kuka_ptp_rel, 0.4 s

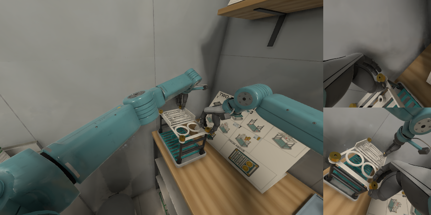R joints 104 2 -80 60 84 -62 5, 620 87 188, 0 1 -100, 59 81 1, 32, tips 15 23 124, 24 70 125, 6 70 126. L joints 104 10 -72 30 41 -86 67, 747 280 188, 0 0 -100, -64 -77 0, 32, tips 15 -23 125, 24 -70 125, 6 -70 126. Torso joints 208. Base. Head 34 29. Camera 186 50 507, 73 48 -49, 55 -83 0

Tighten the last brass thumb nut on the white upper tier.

R: PTP_REL {A1 -0.31, A2 0.03, A3 -0.10, A4 0.13, A5 -0.24, A6 0.23, A7 0.08}
R: GRIP(21.3)
R: SET_thumb({thumb_x -0.1, thumb_y 5.9, thumb_z 0.0})
R: SET_index({index_x 0.1, index_y -5.4, index_z -0.1})
R: SET_middle({middle_x 0.0, middle_y -6.1, middle_z 0.0})
L: PTP_REL {A1 -0.21, A2 0.09, A3 0.00, A4 0.19, A5 -0.06, A6 0.08, A7 0.16}
L: GRIP(21.0)
L: SET_thumb({thumb_x -0.2, thumb_y -7.9, thumb_z 0.8})
L: SET_index({index_x 0.0, index_y 4.1, index_z 1.0})
L: SET_middle({middle_x 0.0, middle_y 6.1, middle_z 0.0})
